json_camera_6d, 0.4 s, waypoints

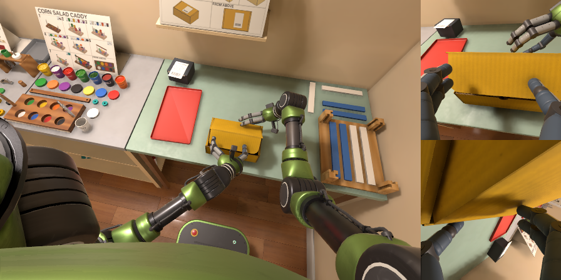R 171 -80 931, -76 25 60, -62 1 -79, 78, tips 0 -49 145, 12 45 146, -12 47 147. L 73 19 809, 3 -58 81, 98 18 10, 110, tips 0 64 146, 12 -63 147, -12 -63 147. Base. Camera 891, 0 -46 -89
{"right": {"position": [0.171, -0.080, 0.931], "rotation": [0.200, 0.969, -0.144, -0.616, 0.010, -0.788], "gripper": 0.078, "thumb": [0.000, -0.049, 0.145], "index": [0.012, 0.045, 0.146], "middle": [-0.012, 0.047, 0.147]}, "left": {"position": [0.073, 0.019, 0.809], "rotation": [0.205, -0.791, -0.577, 0.978, 0.184, 0.095], "gripper": 0.110, "thumb": [0.000, 0.064, 0.146], "index": [0.012, -0.063, 0.147], "middle": [-0.012, -0.063, 0.147]}, "base": [0.000, 0.000, 0.000]}

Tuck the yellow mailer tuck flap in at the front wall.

{"right": {"position": [0.169, -0.077, 0.929], "rotation": [0.210, 0.967, -0.147, -0.608, 0.012, -0.794], "gripper": 0.077, "thumb": [0.000, -0.049, 0.145], "index": [0.012, 0.045, 0.147], "middle": [-0.012, 0.048, 0.147]}, "left": {"position": [0.077, 0.010, 0.841], "rotation": [0.197, -0.690, -0.697, 0.979, 0.178, 0.100], "gripper": 0.110, "thumb": [0.000, 0.064, 0.146], "index": [0.012, -0.063, 0.147], "middle": [-0.012, -0.063, 0.147]}, "base": [0.000, 0.000, 0.000]}
